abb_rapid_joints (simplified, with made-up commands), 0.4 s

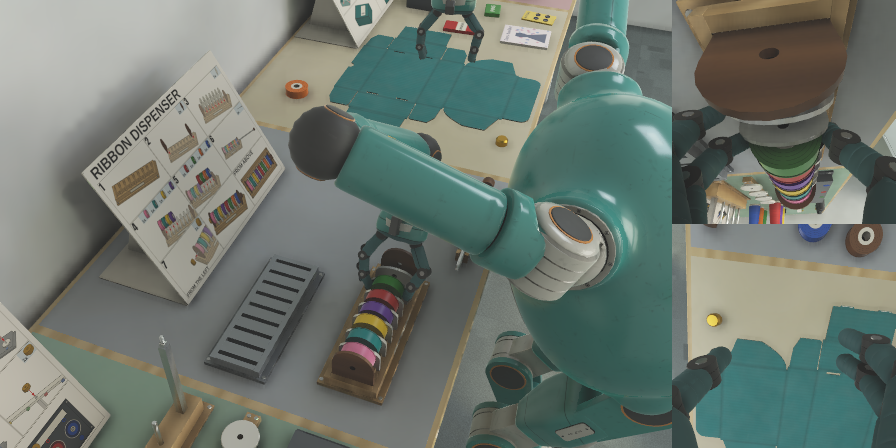R joints 115 116 -76 114 120 -94 16, 379 -402 989, -3 17 -98, 99 17 0, 87, tips 0 -52 146, 12 51 147, -12 52 147. L joints 138 42 -110 132 103 -82 99, 321 145 839, 2 47 -88, -99 15 6, 62, tips 0 36 146, 12 -54 146, -12 -32 147. Torso joints 382. Base. Camera 101 935 1750, 27 -68 -68, -93 -37 -1
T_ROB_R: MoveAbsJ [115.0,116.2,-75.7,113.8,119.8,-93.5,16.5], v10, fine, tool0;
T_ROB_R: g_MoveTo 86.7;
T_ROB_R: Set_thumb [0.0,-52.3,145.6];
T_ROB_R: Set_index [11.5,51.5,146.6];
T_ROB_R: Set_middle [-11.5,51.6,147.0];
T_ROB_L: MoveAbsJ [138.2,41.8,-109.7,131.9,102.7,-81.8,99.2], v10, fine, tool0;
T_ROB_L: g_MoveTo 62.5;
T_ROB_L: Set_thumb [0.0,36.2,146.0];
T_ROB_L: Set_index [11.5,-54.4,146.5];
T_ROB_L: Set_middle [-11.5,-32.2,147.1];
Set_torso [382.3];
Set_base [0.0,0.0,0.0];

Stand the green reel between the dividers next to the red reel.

T_ROB_R: Set_thumb [0.0,-52.6,145.7];
T_ROB_R: Set_index [11.5,51.8,146.6];
T_ROB_R: Set_middle [-11.5,51.2,147.0];
T_ROB_L: MoveAbsJ [137.8,41.6,-110.0,131.8,102.2,-81.6,99.5], v10, fine, tool0;
T_ROB_L: g_MoveTo 74.1;
T_ROB_L: Set_thumb [0.0,56.2,145.0];
T_ROB_L: Set_index [11.5,-54.7,146.6];
T_ROB_L: Set_middle [-11.5,-52.2,147.1];
